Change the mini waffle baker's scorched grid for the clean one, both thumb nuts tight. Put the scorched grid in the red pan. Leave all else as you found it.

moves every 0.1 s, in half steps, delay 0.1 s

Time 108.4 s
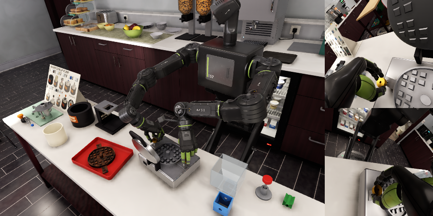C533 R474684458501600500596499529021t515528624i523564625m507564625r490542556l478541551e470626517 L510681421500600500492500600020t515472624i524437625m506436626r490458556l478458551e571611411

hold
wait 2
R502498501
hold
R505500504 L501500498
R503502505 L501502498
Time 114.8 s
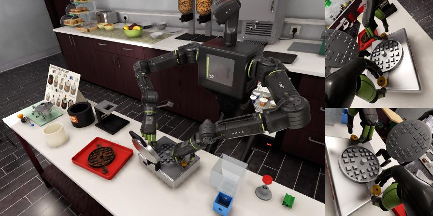C533 R474686458500600501497501400031t514524624i524570625m506570625r490540563l478540555e458625555 L509683420500600500597500477032t515476624i524430625m507430625r490459561l478460555e602608400

R498496499497442500500r500500502l501500502e497488488 L500498503499442502500r500499503e513548503
R500496500499436502500r500500502 L500498500499434502500r500500502l501500502e505560504
R500496500499432502500l500500502 L498496499499430502500r500500502
R503498500500424500500l500500502e514540457 L500496500499424502500l501500502
R502500501500412500500 L499496502499412502500r500501501
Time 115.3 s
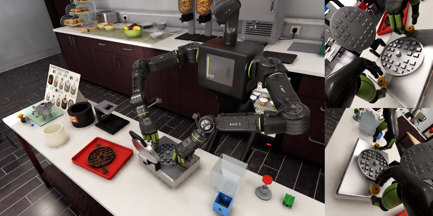C533 R473685458499600500555501416031t515524624i524570625m506570625r490540566l478539558e459627549 L509683420500600500593499536032t515476624i524430625m507430625r490459565l479460558e601619401

R502504501499400502500 L498498503497400500500
R503506500499392502500 L499504504497392500500l500500501e409534530
R504510501499394502500t500504500i500496500m500496500 L500508503497394500500t500496500i499504500m500505500
R504504501499410502500 L502504504498410499500e423526536
R503500502500438503500t500504500i500496500m500496500 L503500505498438499500i500504500m500505500
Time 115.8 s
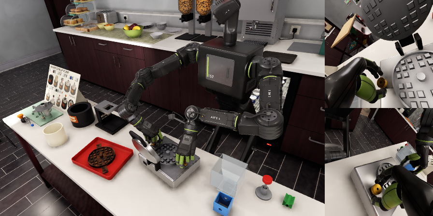C533 R473687457501600499599499487030t515524624i524570625m506570625r490540566l478539559e465630529 L509684420499600500533500594031t515476624i524430625m507430625r490460566l479461559e585627407

R500496503502486504500t500503500i500496500m500496500 L503498502498486499500t500497500i500504500m500504500
R500496503503534502500t500503500i500496500m500496500 L503498502500534497500t500501500i500501500m500501499
R499498504502576501500i500499500m500499500 L503498500501576498500t500496499i500501499m500503498r500499499l500500499e556476471
R499498502500600500500t501509498i499497499m500498499r500500498l501500498 L503500500501602498500t501491498i499503499m500504498r500500497l500500497
R499496502500608500500t502516495i499494498m500494497r500500497e472504603 L502500501501610498500t501488497i499505498m500506498l501500497e585468468
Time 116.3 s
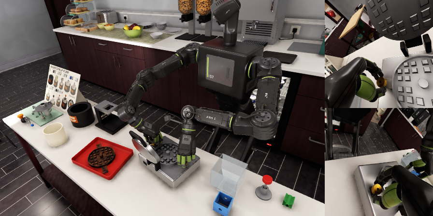C533 R474687457500600500599500484022t515528624i524565625m506565625r490540566l478539559e465630529 L509684420500600500536500593023t515473624i524434625m506435625r490460566l479460559e585626407

R499496502498606499500i499493498l501500497 L502500501503606500500t501487496i499506498m499506498r500500497
R500496503498594499500t502515496i499491498m500491497r500500497 L503500500503594500500t501487496i499507498m499507498r500500497l501499498e559468483
R502494501498582499500r500500497l500500498 L504500501502582501500t500486497l500500498e537462489
R502494501498574499500i498491497l500500498 L504502501503574500500t500487497i499508499m500507498r500500497l500500498
R502496501498566499500r500500497l500501498 L504502501501568498500r500500497l500500498
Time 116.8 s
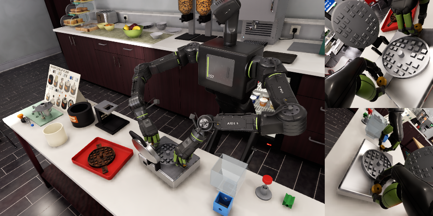C533 R474687458500600501540501408019t515530624i525565625m506565625r490540562l479539555e459629554 L509684420500600500598500520019t516470623i523435625m505436625r490460561l479460555e603615400

R502496501498560499500l500501498 L504502501501562498500t499488496i499508498l500499498
R502496501501558498500 L503502500503558500500r500499497l500499498
R503496502501560498500t502515495r500501497l500501498 L503502500503558500500
R503496500500562500500 L502502501501562498500e488538506
R503496500500564500500 L503502502501564498500r500499499l500499499
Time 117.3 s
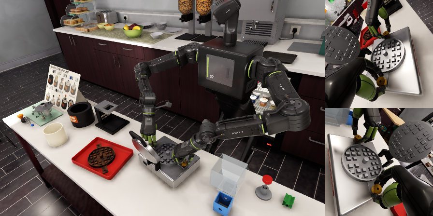C533 R474687458500600500483500402019t515530624i524565625m506565625r490540558l478541552e460631555 L509684420500600499593500463019t516470623i524435625m505436625r490459557l478459552e602616401

R503498500500566500500 L503502502503566500500
R503498500501578498500r499501499l500501499 L503502502501578498500
R503498500501594498500 L502502501501596498500r499499499
R503500500501606498500 L503500500502608497500
R503500500503612500500i499492498r500502499 L503500500502612497500e387502546
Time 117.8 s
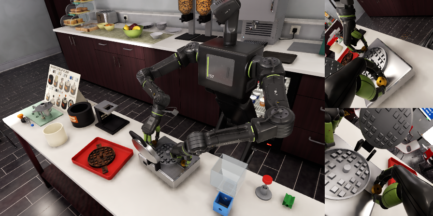C533 R474687458500600499419500441019t515530624i524564625m506564625r490542556l478542551e465641542 L509684420499600499541500409019t515470623i524435625m505436625r490458556l478458551e585624406

R503500500503600500500 L502498501502600497500
R502500501503578500500i499493498 L502498501501578498500t500488497r500499500
R502500501503540500500t502508498i499497499m500497499r500499500e519504464 L502498501500540500500t500494499i499503499m500504499
R502500501503496500500t501500500i500501500m500501500 L503498502498498499500t500501500i500499500m500499500r500501500
R502496501502452501500t501498500i500503500m500503500 L504496501498452499500t500502500i500498500m500497500r500501500
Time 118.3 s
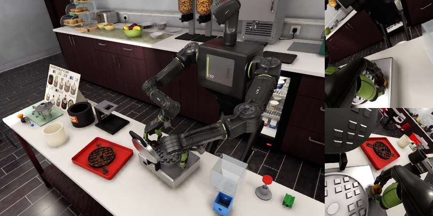C533 R474687457500600499400500503020t514529624i524564625m506564625r490542556l478542551e472645529 L509684420499600500476500403020t515471624i524435625m505436625r490457556l478458551e570623413

R502490501500414500500t500496500i500505500m500505500 L503492500500412500500t500504500i500496500m500496500e579498455
R502488501499392502500 L503490502499392502500e603492451
R502490504499386502500i500502500 L505492504499386502500t500502500e605488458
R503494505499396502500t500499500i500501500r500499502l500499501 L502494504500396503500
R500496503497412500500t500499500m500501500r500499506l500498504 L500496503500412503500e561476482
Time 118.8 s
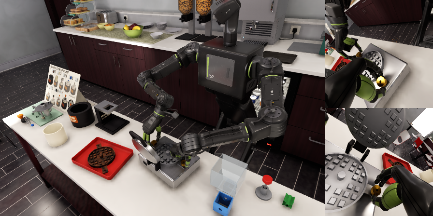C533 R474686457500600501426500433029t515524624i524568625m506569625r490542556l478542551e463638546 L509683420501600499550499414028t514474624i524431625m505431625r490458556l478458551e591621404

R500498500498422499500i500501500r500499505l501497504e483460540 L500496503500422503500m500499500
R500498500498430499500l501498505 L502498501500430503500t500501500r500501502l500500503
R499496502498436499500i499501500r500500502l500500503 L502498501499436502500t500502500i500499500m501498500r500501506l501502505
R499496502498440499500r500500502l500500503 L502496504499438502500l501503504e512484497
R499496502497442500500r500500502l500500503 L502496504499440502500l501502504
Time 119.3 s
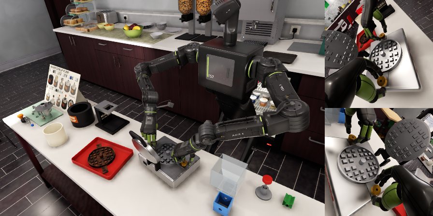C533 R474686458500600501496501400031t515524624i524570625m506570625r490541562l478539557e459628556 L509683420501600499597499475030t514475624i524430625m506430625r490460560l478459555e603613400

R500496500497438500500r500500502 L502498501500438500500r500500502l501501503
R500498500499432502500r500500502 L500498500499432502500r500500502l500500502
R500498500499430502500r500500502l501500501 L499496502499428502500r500500502l500500502
R500498500500422500500r500500502e512524453 L499496502499420502500r500500502
R502500501500410500500 L499496502499408502500r500500502
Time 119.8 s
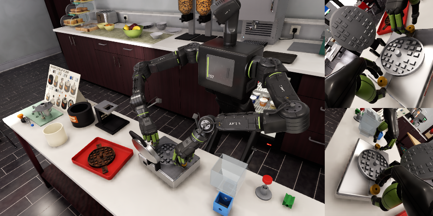C533 R473685458499600500556501417031t515524624i523570625m506570625r490541565l479539559e460630549 L510683420501600500593499537031t514476624i524430625m506430625r490460564l479461559e600618401

R504504501499398502500 L499498502499398502500
R503508500499392502500 L500504503499392502500e412534530
R503508500499396502500t500504500i500497500m500496500 L500508503497396500500t501497500i500504500m500505500
R504504501500412503500 L502504504498412499500t501497500
R503498502500442503500t500504500m500496500 L503500505498442499500t501497500
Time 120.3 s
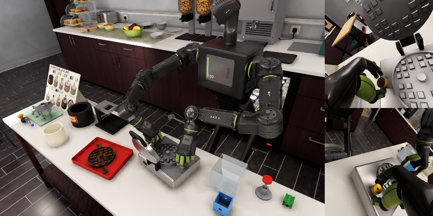C533 R473687457501600499600499497028t515525624i523569625m506568625r490541566l479539560e468630524 L509684420499600500524500597028t515475624i524432625m506432625r490460566l479461559e581627409

R503496502502490501500t500504500i500497500m500496500 L503498502498490499500t500498501i500504500m500504500e488498506
R500498503502538501500i500497500 L502498501500538497500t500498501m500499500
R499498504502578501500t500499500i500497500m500500501 L502498501501580498500t500497500i500503500m500499500
R499498504502604501500t501502499i501500500m500499499 L503500502501604498500i499500500m500502499e583470464
R499496502500610500500t501508498i499497499m500495498r500500498l500500498 L504500501501610498500t501492497i499502499m500506498r500500498l500500498
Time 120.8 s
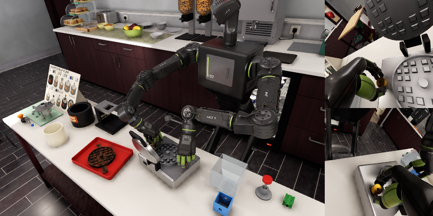C533 R474687458500600500596500473023t515528624i524566625m506566626r490541566l479539560e464633536 L509685420500600500547500588023t515472624i524436625m506434625r490460566l479461559e590623404

R499496502498606499500t502515496i499494498m500492497r500500497l500500497e479500593 L504500498501604498500t500487496i499506498m500508497r500500497l501500497
R500496503498594499500t502516496i499493498m500492497l501500497 L504500498502594501500t500485496i499508498m500508498
R502496501498584499500i499493498m499492497r500500497l501500497 L503500500503584500500i499509498r500500497l501499497e537460489
R503496500498576499500i499492498r500500497 L503500500501576498500r500500497
R503496500498564499500l500500498e506518525 L503500500501566498500l500500498
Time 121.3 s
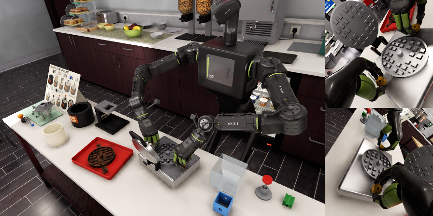C533 R474687458500600501537501407020t515530624i524566625m506565625r490540562l479539556e460631555 L509684420501600500598499517020t516471624i523435625m506436625r490460562l479460556e603614400

R503496500498558499500i499493498m500492497r500500497l500500498e515542517 L504500498503558500500r500500497l500500498
R502496501500558500500e521554509 L504502498503556500500
R502498501500558500500t501515495r500501497l500501498e523554500 L503500500501558498500r500499497l500499498e493520502
R503498500501562498500 L502500501501562498500e491552505
R503498500501566498500 L502500501503566500500e484570510
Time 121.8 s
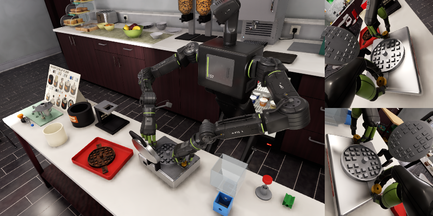C533 R474687458500600500481500402019t515530624i524565625m506564625r490541558l479540553e465643556 L509684420500600499592499461020t516471624i523435625m506436625r490459558l479460553e601616401

R503498500500568500500r499501498l500501498 L503500502503568500500t499486496r500499499l500499499e472570516
R503500500502582501500 L503502502501582498500
R502500501503598500500 L502502501501600498500
R500502500503608500500m500494498r500502499l500501499 L502500501501608498500r500499499
R500502500503610500500 L502500501501610498500
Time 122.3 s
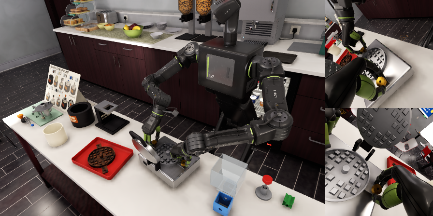C533 R474687458500600499417500445020t515529624i524565625m506564625r490542556l478541551e473653541 L509684420499600500537500407020t515471624i523436625m506436625r490458557l478459552e585627407

R502502501503594500500e543518414 L502498501501596498500e397484546
R504502498503572500500e499462430 L502498501500574497500
R503500500503544500500e476440456 L502496501498542499500
R500500503 L502496501498516499500
hold
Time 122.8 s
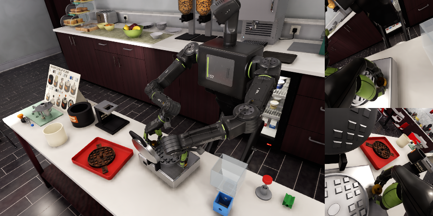C533 R474687457500600499400500509020t513529624i524564624m506564625r490543556l478542550e475648527 L509685420499600501471500404020t515471624i523436625m506437625r490458556l478458551e568624415

hold
R500500503500486500500t503514496i499496499 L502498501500484500500t501488497i500506498
R502498501500466500500t501506499i500498500m500497499 L502498501500464500500t500495499i500503499m500503499
R500494500500432500500t499499500i500501500m500501500e465476551 L503494500497434500500t500501500i500499500m500499500
R500488500499402502500t499497500i500502500m500503500 L503490500497404500500t500503500i499497500m500497500e594498452
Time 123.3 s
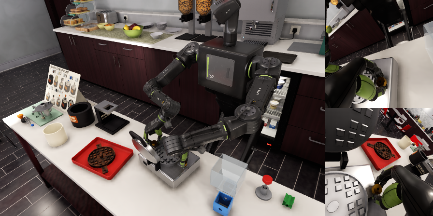C533 R474687457500600500400500497020t515529624i524565625m506564625r490543556l478542550e473647530 L509685420500600500483500401020t514471624i524436625m506436625r490458556l478458551e571625413

R500488503499390502500t499497500i500504500m500504500 L503490502499388502500t501505500i499495500m500496500e609496454
R502492504499388502500i500503500 L503494502499388502500e607496465
R502496504497400500500i500501500m500502500 L503496502499402504500t500502500m500498500e584484475
R500496503497414500500t500499500m500502500r500498504l500499503 L502498501499414504500m500498500r500500501l500500501
R500496500498422499500t501498500i500501500m500502500e484460533 L502498501500422503500r500500503e543466488
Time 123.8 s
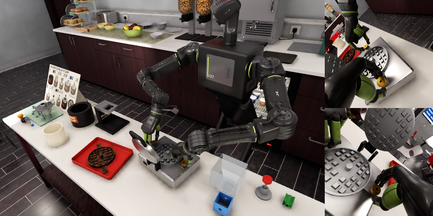C533 R474686458499600501452500412028t513525624i524568625m506568625r490543556l478542551e462636554 L509683420501600499576499435030t515476624i523431625m507431626r490458556l478458551e600621402

R500496500498428499500r500498507l501498506 L502498501500428503500i501499500r500501503l501502505
R499496502497434500500l501499503 L502496501499434502500t501501500r500502507l500501503e518488497
R499496502497436500500i500501500l500500503 L502498504500434500500
R500496500498434499500r500500502l500500502 L500498503500432500500r500500504l501502503
R498496499500430500500r500500502 L502498501499430502500r500500502l501502503
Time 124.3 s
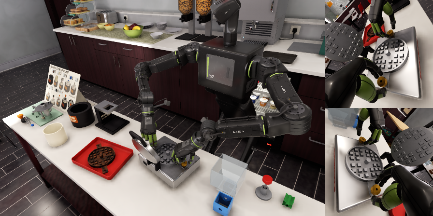C533 R474686458500600500517500401031t514524624i524569625m506570625r490541563l478540556e459629555 L510683420501600500600499496032t515477624i524430625m507430626r490460564l478460555e605618401

R500498500499428502500r500500502l500500502 L499496502499426502500r500500502l501501504
R501498498499422502500 L499494502499420502500l500500502
R502500501500412500500r500499501l501500501 L499496502499410502500
R502502501500402500500r500499501 L499500502499402502500
R503506500499394502500 L500504503497394500500e412532530
